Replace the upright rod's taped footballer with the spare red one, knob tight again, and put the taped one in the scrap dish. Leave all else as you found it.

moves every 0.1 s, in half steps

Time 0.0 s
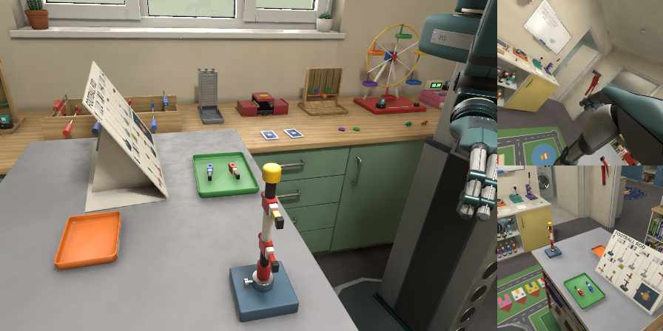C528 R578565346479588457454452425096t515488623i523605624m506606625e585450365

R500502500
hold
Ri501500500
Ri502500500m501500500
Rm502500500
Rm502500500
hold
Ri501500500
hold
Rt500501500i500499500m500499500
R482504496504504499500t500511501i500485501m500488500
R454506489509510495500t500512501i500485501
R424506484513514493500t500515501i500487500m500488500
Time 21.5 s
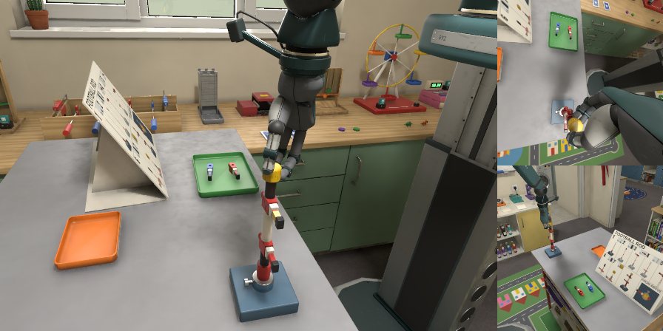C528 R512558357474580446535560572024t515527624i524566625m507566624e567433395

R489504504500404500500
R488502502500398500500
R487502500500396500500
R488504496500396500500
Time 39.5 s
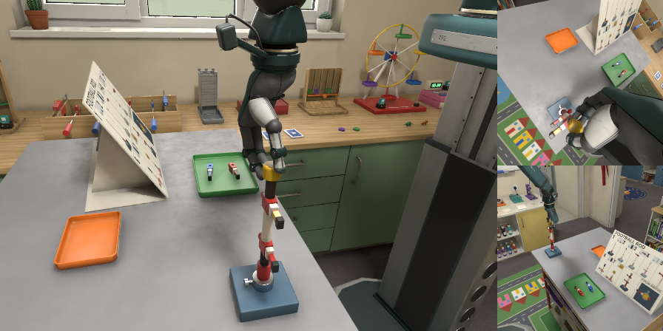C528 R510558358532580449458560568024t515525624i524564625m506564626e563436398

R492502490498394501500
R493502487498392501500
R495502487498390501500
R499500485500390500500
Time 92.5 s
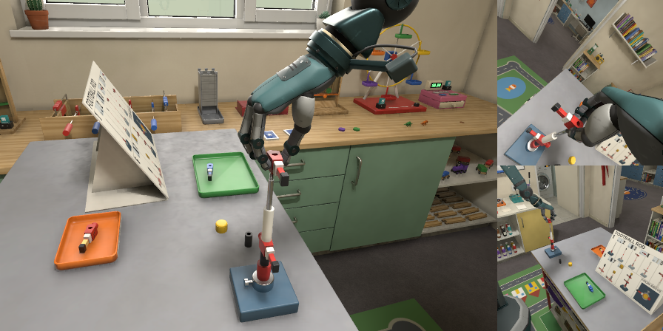C528 R511553356498600506401499484011t516534624i525560625m507561625e586425364

R500502506
R499502509500500500500
hold
R499502503500500500500
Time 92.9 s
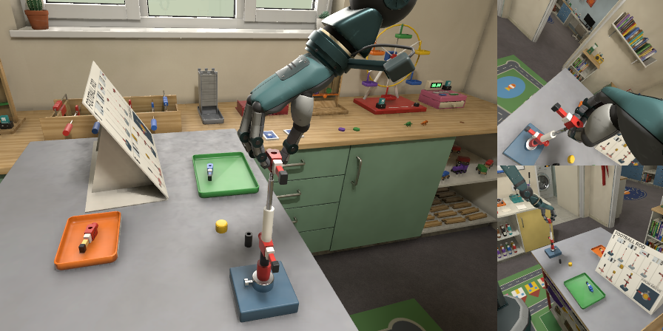C528 R511553357498600507401499484011t516534624i525560625m507561625e585425365

hold
hold
R500510500
R500518500500498500500
R499522498
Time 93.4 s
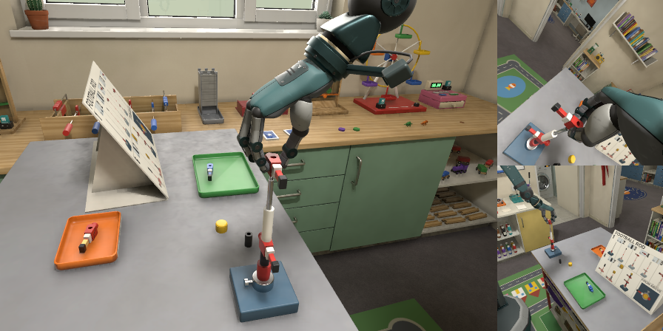C528 R511554357498600507401499484011t516534624i525560625m507561625e584427365

R500520500
R500520500
R500522500500500500500
R500530500
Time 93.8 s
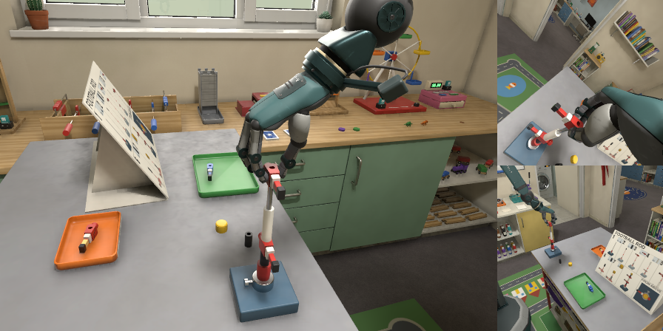C528 R511559357498600507401499484012t516534624i524560625m507561625e582429365

R500536500
R500544500
R500546500
R500540500
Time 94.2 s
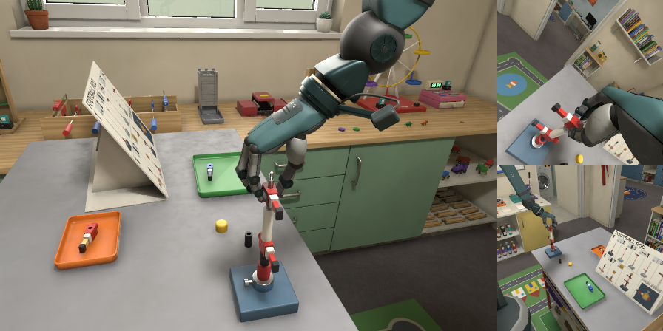C528 R511568357498600507401499484012t516534624i524560625m507561625e577435364

R502530499
R502518499
hold
Rt504515495i498492498m499492497
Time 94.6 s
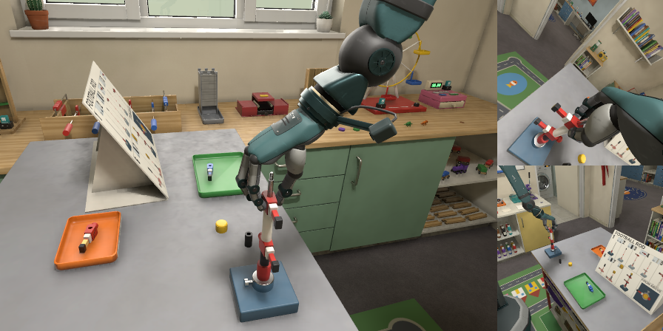C528 R511571357498600507401499484011t516534624i524560625m507561625e575438364

hold
Rt503512496i498494498m499494497
Rt501504499i500498499m500498499
Rt500499500i501501500m501501500
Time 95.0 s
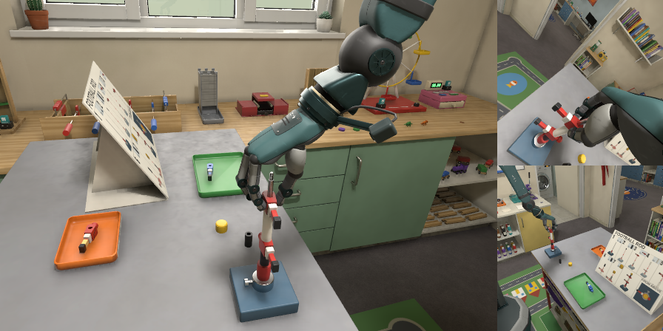C528 R511571357498600507401499484013t516533625i524560625m506561625e575438364

Rt500497500i501503500m501504500
Rt500495500i500505500m500505500
Rt500489500i499511500m500511500
Rt499491500i499508500m500507500
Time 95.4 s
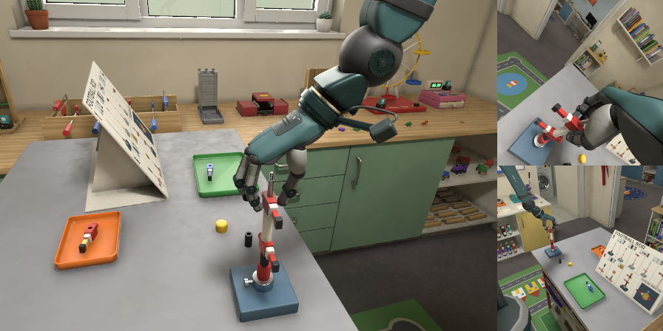C528 R511571357498600507401499484028t516525625i524568626m507569625e575438364

Rt499495500m500504500
R500502500
hold
R500498500
R500474500
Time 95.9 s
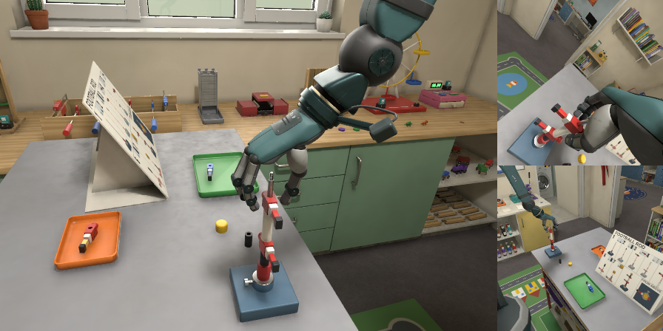C528 R511570357498600507401499484033t515522625i524571626m507571625e575438364

R500446500
R500426500
R499422504t500504500i500497500m500496500
R498448524497508499500t500507499m500498500
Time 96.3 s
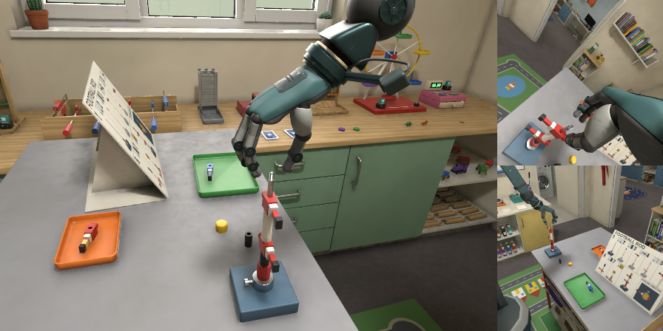C528 R511555358497600507401499484030t515524625i524569626m507569625e583428365

R493482547496514499500t500503500i500497500m500497500
R488522568496520499500
R486554579495524498500
R486572581493524498500
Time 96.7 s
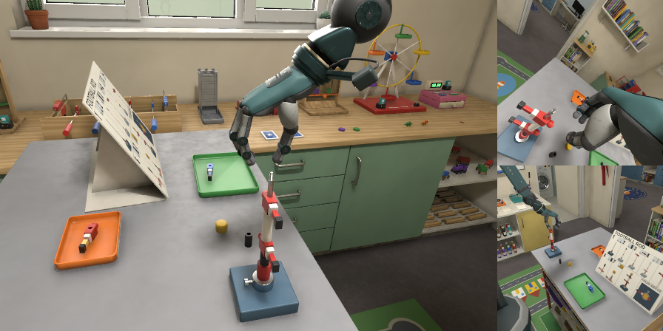C528 R508561371500600503400500500026t515526625i524567626m507568625e581430371

R489578576496522499500
R492584567496518501500
R493588553496516501500
R495592540498510501500
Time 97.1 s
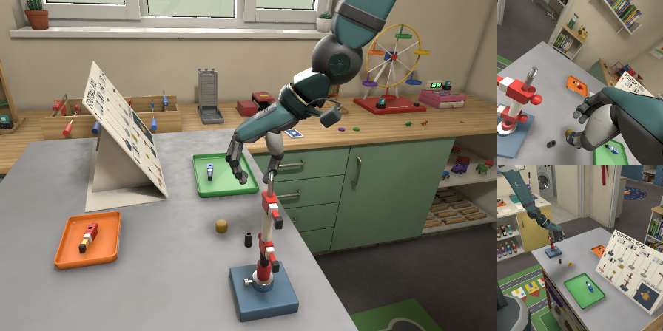C528 R506576383500600500401500512026t515526625i524567625m507567625e572444378

R496594531500506500500
R499596522500504500500
R499594515
R500580511501502502500
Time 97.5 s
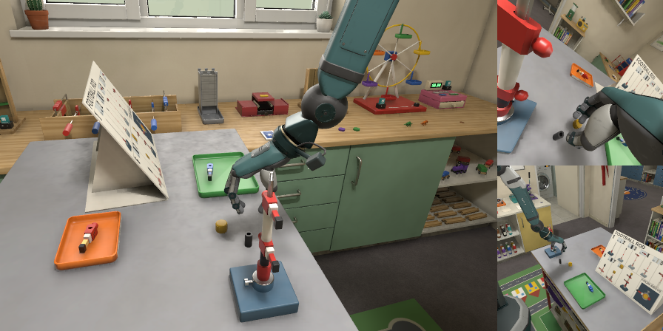C528 R506598388501600500401501515026t515526625i524567625m507567625e566461382

R501560508
R501532504
hold
R500502500
hold
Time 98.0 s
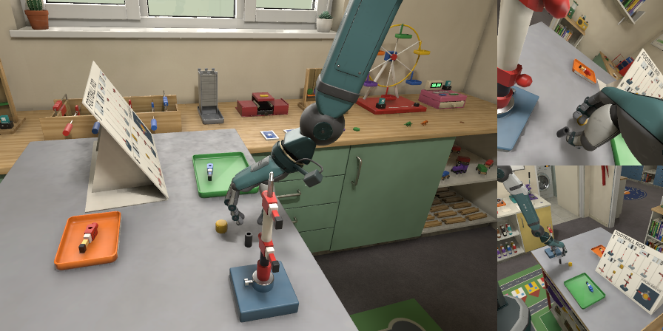C528 R506604388500600500401500516026t515526625i524567625m507567625e564469383

R500506500
R500520500
R498536501
R498546501
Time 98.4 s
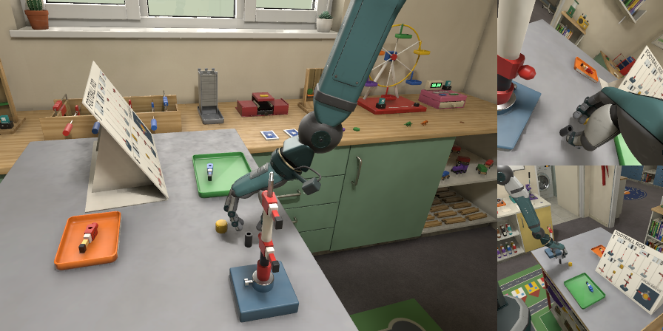C528 R505608388500600500401500516026t515526625i524567625m507567625e564472383

R500546500
R502536499
R502526499
R500514500
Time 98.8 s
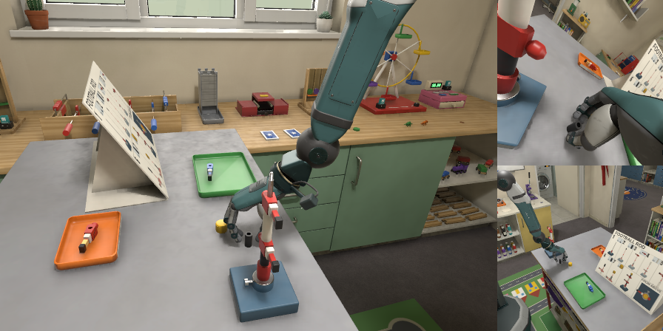C528 R505615388500600500401500516026t515526625i524567625m507567625e563480383

hold
hold
Rt500505500i500495500m500495500
hold
Rt500505500i500494500m500495500
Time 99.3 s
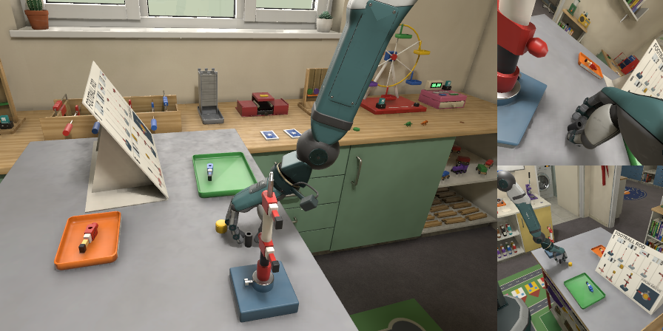C528 R505615388500600500401500516018t515530625i524563626m507563625e563480383

Rt500505500i500494500m500495500
Rt500505500i500494500m500495500
Rt500505500i500494500m500495500
Rt500501500i500494500m500499500
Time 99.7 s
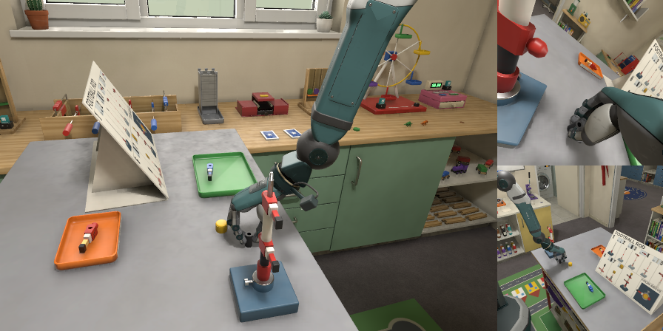C528 R505615388500600500401500516010t515533625i524558626m507559626e563480383

Rt500503499i500498499m500499499
Rt501508497i499497498m499497498
Rt501511496m499495498
Rt501509498m500496499
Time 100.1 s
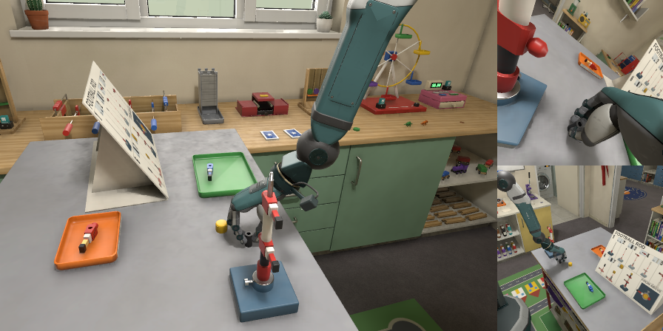C528 R505615388500600500401500516007t515536624i524557625m506559625e563480383

Rt501508498i499496499
Ri499495498m500496498
hold
Rt501508498
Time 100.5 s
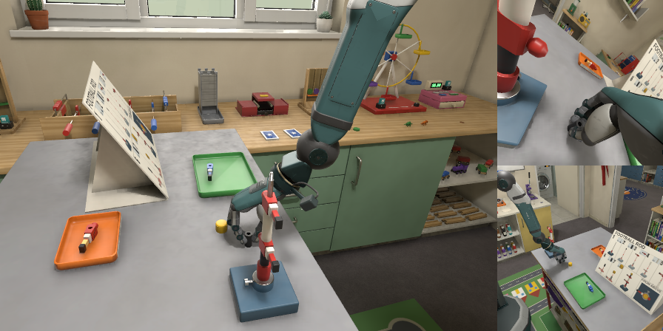C528 R505615388500600500401500516007t515535624i524557625m506558625e563480383

R500498500t501509497
R500476500m500496498
R500448500
R501424496t502509497m500495498
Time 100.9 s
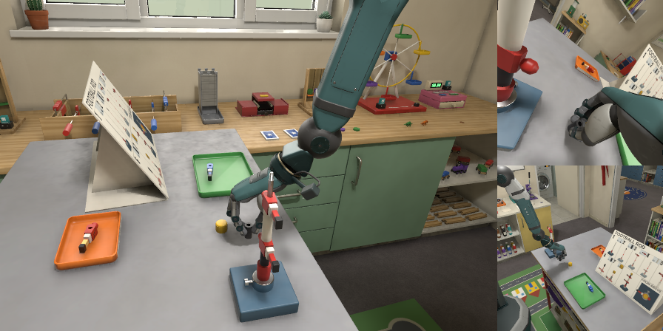C528 R505608388500600500401500516007t515536624i524557625m506559625e563475383

R502408493t502510497i498494498
R503398490500498500500t502511497m500494498
R502394489
R502392489499498498500
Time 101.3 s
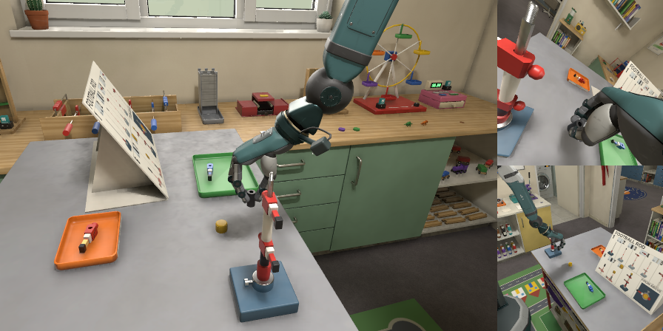C528 R506586386499600500401499515007t515536624i524557625m507558625e568455381

R502392489499498498500
R502390489
R502392487500496500500
R503396478502494499500
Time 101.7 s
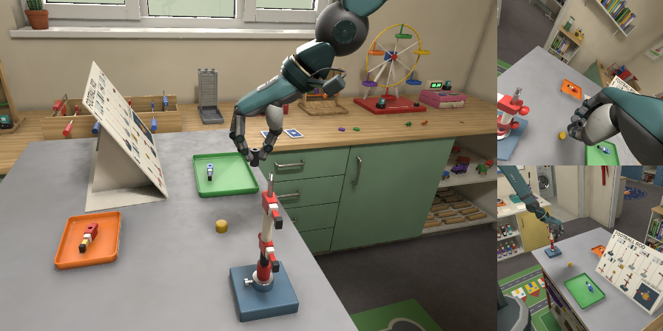C528 R506562384499600500401499513007t515536624i524557625m507558625e577436378

R506402464499492498500
R510422444499490498500
R513448428499486498500
R513480417500482500500
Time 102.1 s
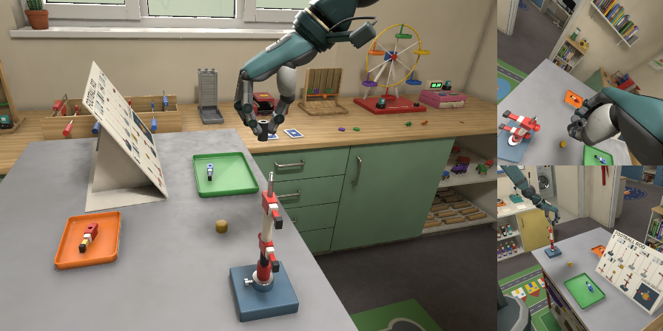C528 R509547371500600500400500504007t515536624i524557625m507558625e587424373

R514502412500482500500
R512514421499484498500
R510514437499488498500
R506510464
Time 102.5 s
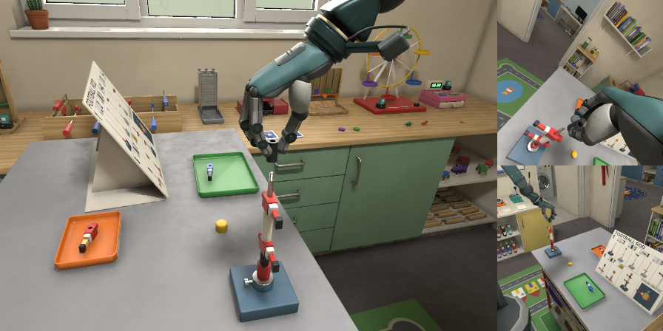C528 R511549358500600501400500494007t515536624i524557625m507558625e587423366

R503506484
hold
hold
R500510500503496503500
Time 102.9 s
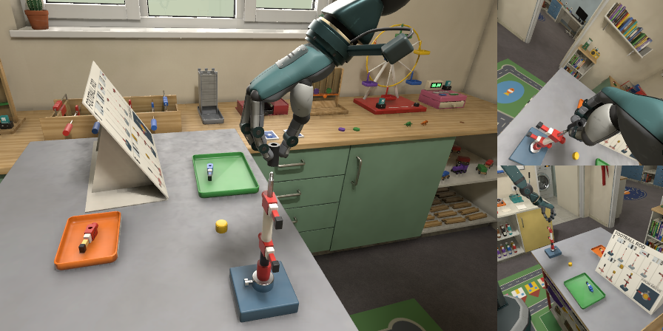C528 R511550356500600500400500493007t515536624i524557625m507558625e587424365

R502520499505492507500
R503524501
R501524502
R500522500
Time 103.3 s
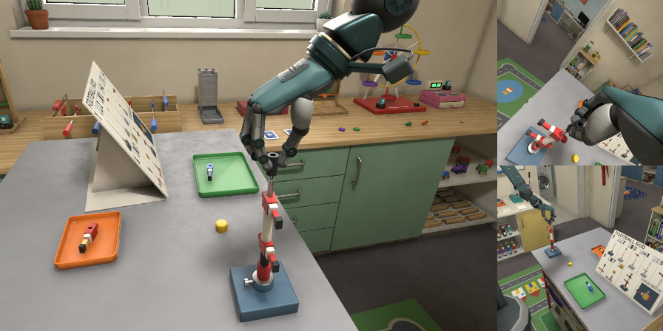C528 R511554356497600502401498490007t515536624i524557625m507558625e585426365

R502524499
R500528500
R500532500
R500534500
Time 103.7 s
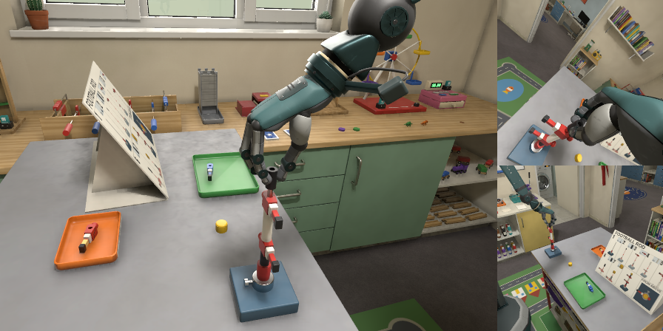C528 R511560356497600502401498490007t515536624i524557625m507558625e582430365

R500532500
R500520500
hold
hold
Rt502509497i499496499m499496498
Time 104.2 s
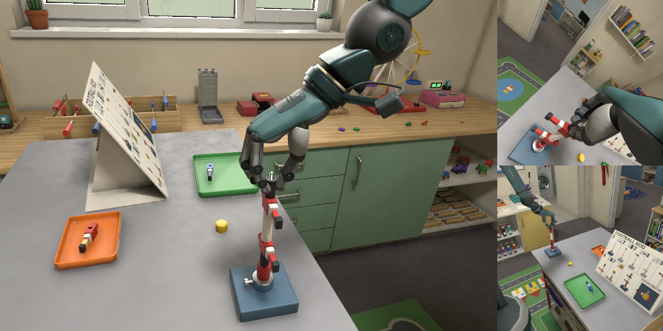C528 R511563356497600502401498490007t515535624i524556625m507558625e579433364

Rt501503499i500499499m500498499
Rt500499500i500501500m500501500
Rt500497500i500503500m501503500
Rt500495500i500505500m500505500
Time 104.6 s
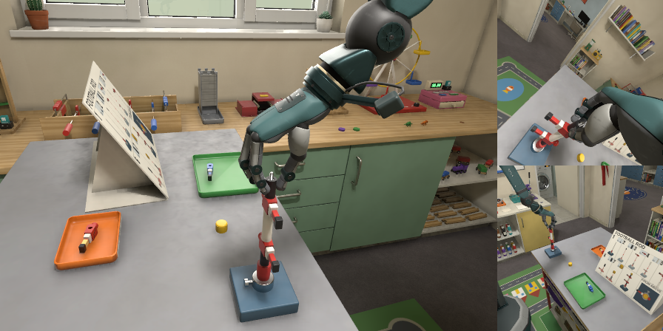C528 R511563356497600502401498490010t515533625i524558625m507560625e579433364

Rt500491500i500510500m500510500
Rt500493500i500508500m500507500
Rt500496500m500504500
hold
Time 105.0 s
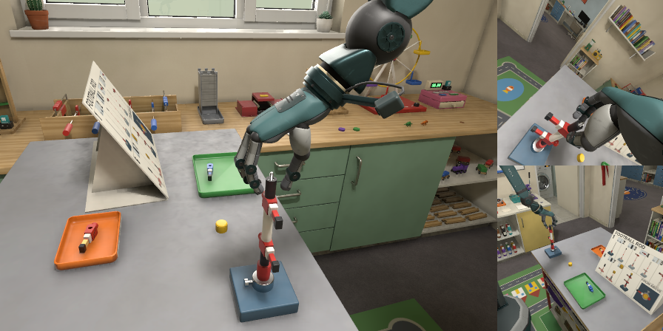C528 R511563356497600502401498490027t515526624i524567625m507568625e579433364

hold
R500498500
R501472502
R499446504t501495500i500505500m500505500
R492444520500504500500
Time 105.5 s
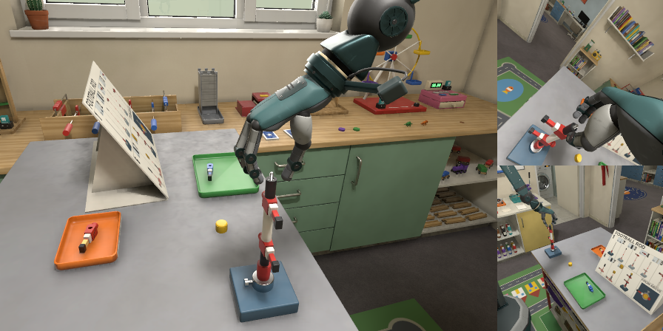C528 R511557357497600502401497490028t515525624i524568625m507569625e583428365

R484462540499508498500
R471502563499514498500
R462538584499518498500
R460556591497520499500
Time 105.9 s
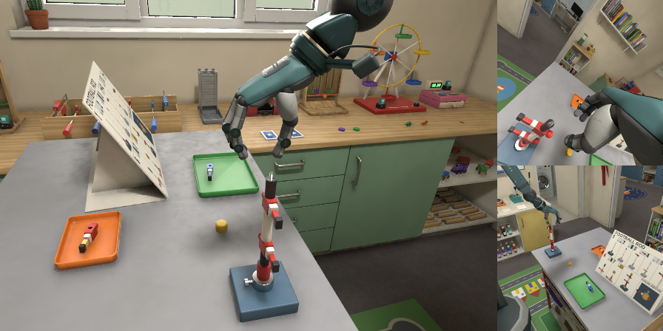C528 R506556368499600502400499499037t515521624i524572625m507573625e582430370

R461558592497520499500
R464564589498518501500
R466572584498516501500
R471580574500514500500
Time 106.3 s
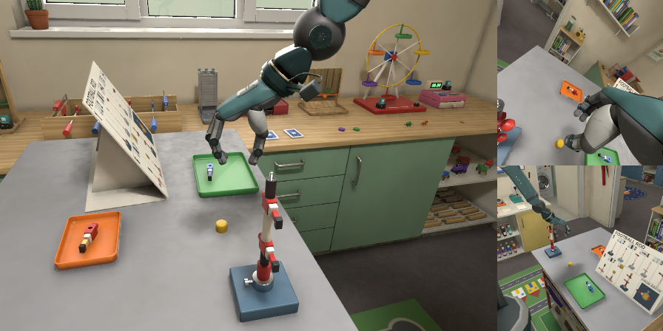C528 R498569386500600500401500513037t515521624i524572625m507573625e573443379

R475586562500512500500
R481592549500510500500
R486596539501506502500
R489600529501504502500
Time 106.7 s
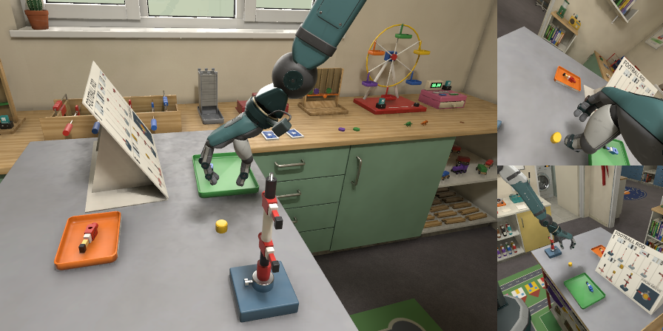C528 R493585396501600500402501520037t515521624i524572625m507573625e567461386

R493598522501504502500
R495586515
R497566510
R499538504
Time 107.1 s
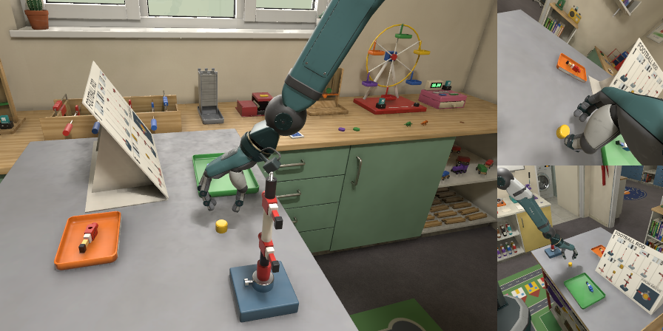C528 R491605400501600500402501522037t515521624i524572625m507573625e564477388

R501514502
hold
hold
R497528499
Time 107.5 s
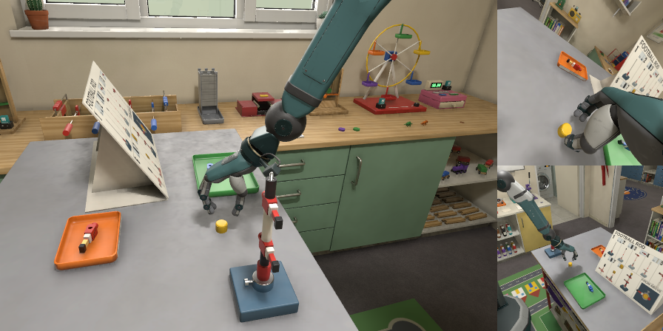C528 R491607401500600500402500522037t515521624i524572625m507573625e564479388

R493552498
R496554499
R498540501
R500522500
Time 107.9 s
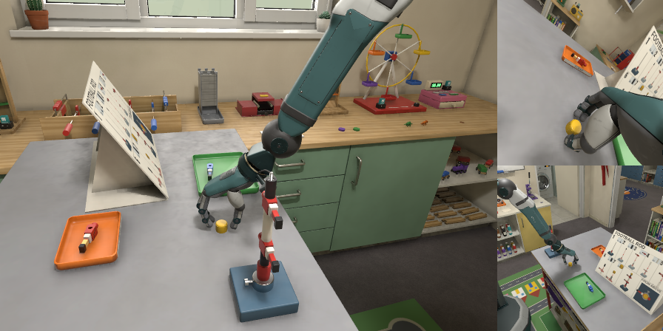C528 R491616400500600500402500522037t515521624i524572625m507573625e564489388

R500508500
hold
Rt500506500i500496500m500495500
hold
Rt500506500i500496500m500495500
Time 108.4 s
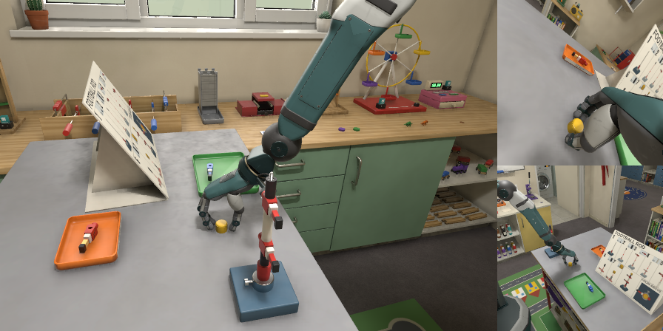C528 R491617400500600500402500522030t515525625i524570625m507569625e564490388

Rt500505500i500496500m500495500
Rt500504500i500496500m500495500
Rt500504500i500496500m500495500
Rt499499500i500496500m499500500
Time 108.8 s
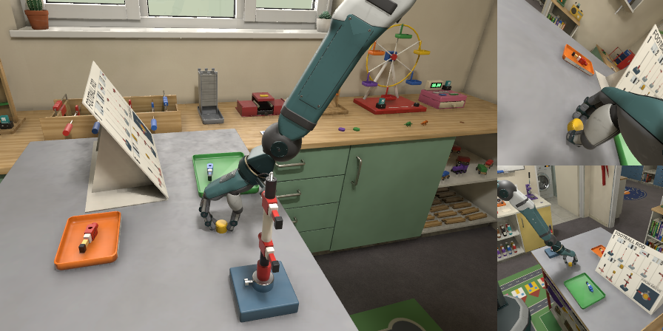C528 R490617400500600500402500522021t516529625i524565625m507565626e564490388

Ri500496500
Ri500495500
Ri500495500
Rt501506499i500499500m500498499
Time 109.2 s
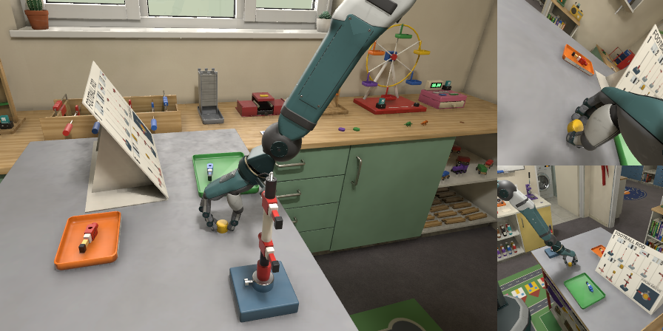C528 R490617400500600500402500522022t515526625i524561626m506566626e564490388

Rt501508498i499500499m500497499
hold
Rt501507499i499497499m500496499
Ri500496499
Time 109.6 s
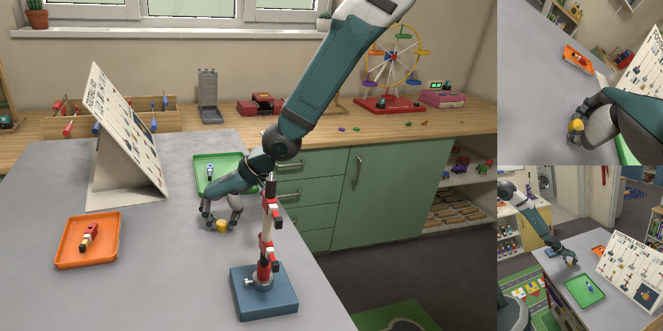C528 R491617400500600500402500522019t515530624i524563625m506565625e564490388

Rt501508499i500495499m500495499
hold
R500498500t500508498i499496499
R500478500
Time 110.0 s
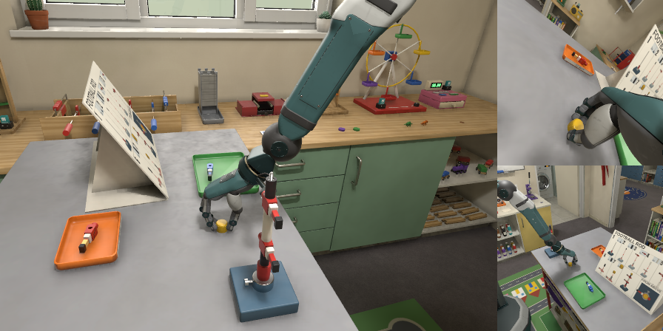C528 R491617400500600500402500522018t515530625i524562625m506564626e564489388

R502452499
R502428495
R506414492500498500500
R506404487t501509498m500495498
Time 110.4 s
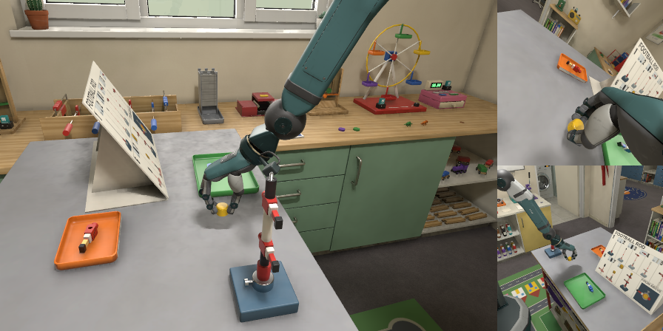C528 R491603399499600500402499521018t515530625i524562625m506564626e564475387

R505398485499498498500t501510497i499495499
R505398485499498498500t501511497m500494498
R508398487499498498500i499495498
R507396485499498498500
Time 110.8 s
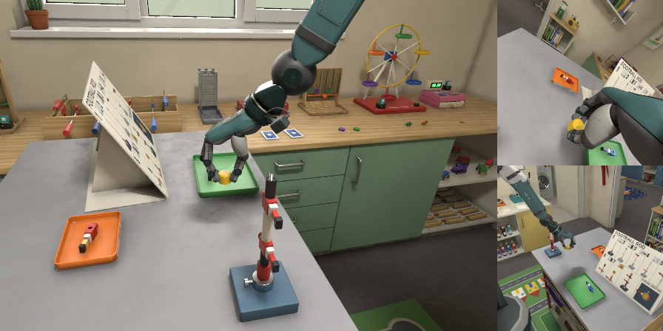C528 R492581397499600500402499520018t515530624i524561625m506564625e568455385

R507396485499498498500
R508398480499496498500
R510402475500494500500
R518414460500492500500
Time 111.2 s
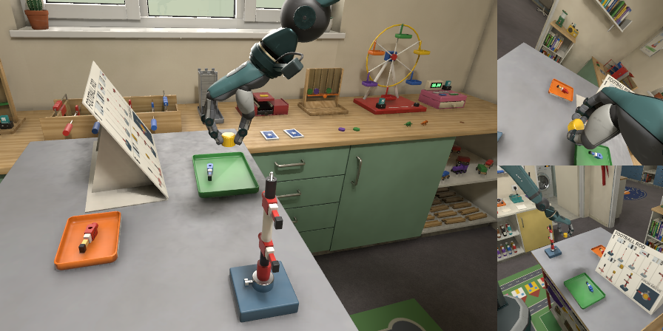C528 R494559393499600500402499517018t515530624i524561625m506564625e577438382

R525430445499490498500
R531454432499488498500
R533476425499488498500
R534496422499486498500
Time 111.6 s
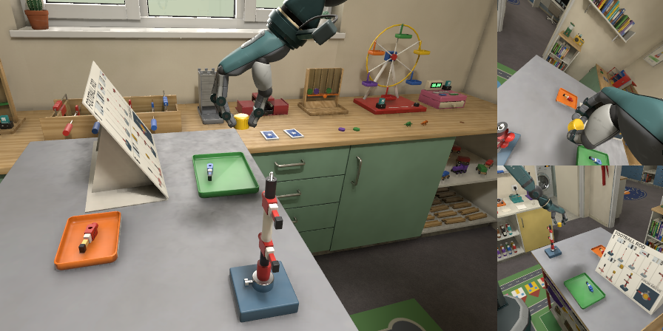C528 R501548380500600500400500509018t515530624i524561625m506564625e584427375

R535508420500484500500
R535516420500484500500t501507498i499497499m500496498
R534516422499486498500
R529514432499488498500
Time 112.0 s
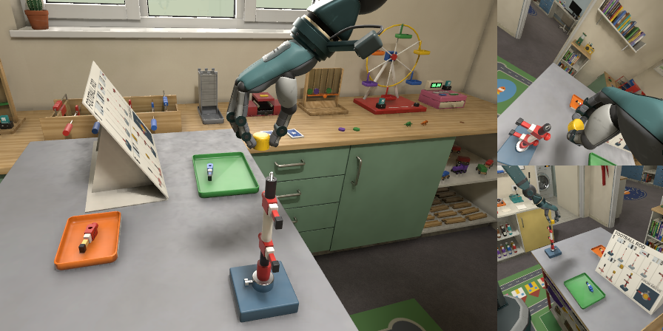C528 R507550365500600501400500499018t515530624i524561625m506564625e586425368

R524512447500490500500
R514508467
R504504486500498500500
hold
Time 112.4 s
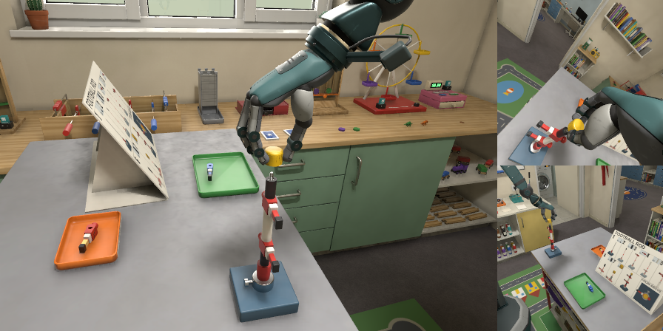C528 R511551356500600500400500493018t515529624i523562625m506564625e586425365

hold
R499510498
R499518498500500500500
R499520498
